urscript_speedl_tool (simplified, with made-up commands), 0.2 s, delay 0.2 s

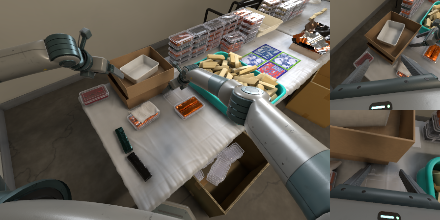R 43 700 694, -31 85 43, 82 0 57, 108. L -252 450 532, 9 81 58, 99 0 -15, 119. Base. Head 13 53. Camera 732, 0 80 60, 100 0 0

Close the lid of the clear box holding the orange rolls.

right: speedl(in_tool([-0.002, -0.002, -0.001, -0.01, 0.00, 0.00]), a=5)
right: rq_move(51)
left: speedl(in_tool([0.000, 0.000, 0.000, 0.00, 0.00, 0.00]), a=5)
left: rq_move(19)
set_base([0.000, 0.000, 0.00])
set_head([0.00, 0.00])
